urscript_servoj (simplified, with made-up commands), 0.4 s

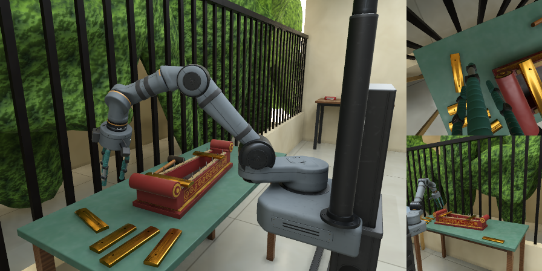R joints -34 9 33 79 -31 60 -5, 671 242 154, 35 -7 -94, 32 -93 19, 65. Torso joints 629. Base. Camera -95 873 526, 50 -83 -24, -86 -51 -1
servoj([-0.5934, 0.1637, 0.5813, 1.3812, -0.5467, 1.0515, -0.0830])
rq_move(125)
set_torso([0.629])
set_base([0.000, 0.000, 0.0000])

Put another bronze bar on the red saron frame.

servoj([-0.6234, 0.1209, 0.8937, 1.0455, -0.6116, 1.1074, 0.0658])
